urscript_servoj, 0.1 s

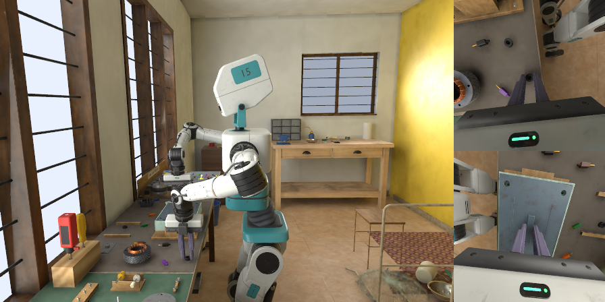R joints 103 12 -106 106 100 -72 0, 359 9 91, -2 2 -100, 100 2 -2, 17. L joints 74 96 -98 135 84 -64 -51, 264 326 20, 0 -21 -98, -100 -2 0, 20. Torso joints 368. Base. Camera 43 1364 576, 6 -99 -15, -100 -6 -2
servoj([1.7936, 0.2040, -1.8585, 1.8504, 1.7445, -1.2627, -0.0063]) # right
rq_move(220) # right
servoj([1.2973, 1.6798, -1.7156, 2.3539, 1.4593, -1.1223, -0.8969]) # left
rq_move(214) # left
set_torso([0.368])
set_base([0.000, 0.000, 0.0000])

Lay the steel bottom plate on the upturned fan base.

servoj([1.7943, 0.2101, -1.8604, 1.8517, 1.7382, -1.2618, -0.0104]) # right
rq_move(255) # right
servoj([1.2971, 1.6788, -1.7159, 2.3540, 1.4582, -1.1221, -0.8957]) # left
rq_move(253) # left
set_base([0.000, 0.000, -0.0001])
